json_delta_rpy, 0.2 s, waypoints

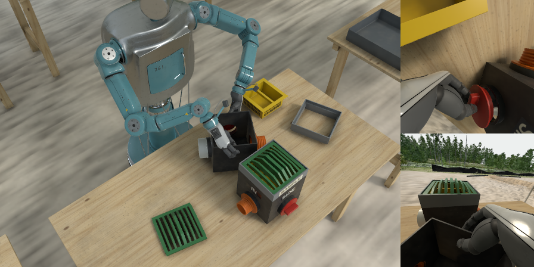R 654 -30 160, 31 49 -82, 84 -54 0, 18, tips 15 30 125, 21 63 126, 4 63 125. L 456 108 62, 35 -94 -3, -2 -3 100, 7, tips 16 -32 124, 21 -55 126, 4 -54 125. Base. Camera 1303 -686 1397, -50 38 -78, 63 78 -3

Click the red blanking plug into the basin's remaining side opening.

{"right": {"position": {"x": 0.0, "y": -0.2, "z": 0.1}, "grip": 0.08, "thumb": {"thumb_x": 0.0, "thumb_y": 6.0, "thumb_z": 0.0}, "index": {"index_x": 0.0, "index_y": -5.0, "index_z": 0.0}, "middle": {"middle_x": 0.0, "middle_y": -5.0, "middle_z": 0.0}}, "left": {"position": {"x": 2.4, "y": -2.6, "z": 0.1}, "rotation": {"roll": 0.0, "pitch": -0.7, "yaw": 0.0}, "grip": 0.00, "thumb": {"thumb_x": -0.1, "thumb_y": -11.5, "thumb_z": -3.2}, "index": {"index_x": -0.4, "index_y": 6.4, "index_z": -2.2}, "middle": {"middle_x": 0.6, "middle_y": 5.8, "middle_z": -2.8}}, "base": {"forward": -0.1, "left": 0.1, "turn_left": 0.0}}
